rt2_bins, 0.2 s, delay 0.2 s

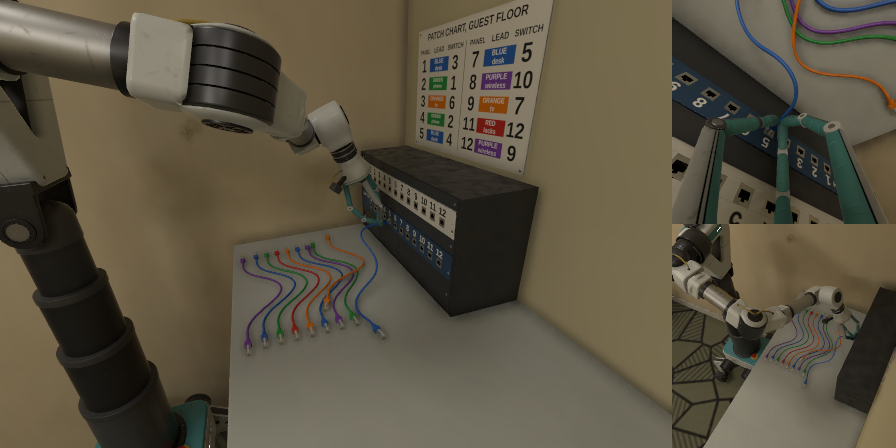R 697 53 921, 41 7 -91, -16 99 0, 2, tips 0 -15 197, 4 -2 199, -2 -1 199. Base. Camera 395 -685 1262, 22 89 -40, 96 -27 -6

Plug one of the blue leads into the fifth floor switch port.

0 128 128 128 128 128 128 191 128 126 130 130 129 130 126 129 130 128 128 128
